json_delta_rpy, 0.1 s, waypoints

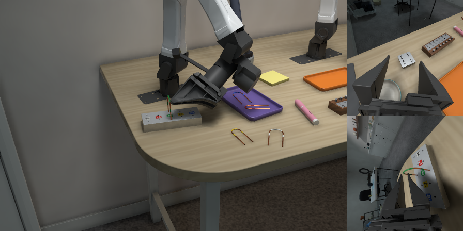R 243 -366 79, 26 -85 -46, -67 18 -72, 13. L 382 312 82, 72 -50 -48, -65 -74 -20, 75. Camera 1068 -732 571, -79 34 -51, 42 91 -4

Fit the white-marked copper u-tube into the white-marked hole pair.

{"right": {"position": {"x": -1.8, "y": 0.8, "z": 0.0}, "rotation": {"roll": 0.4, "pitch": 0.3, "yaw": -0.6}}, "left": {"position": {"x": -0.1, "y": 0.2, "z": -0.1}}}
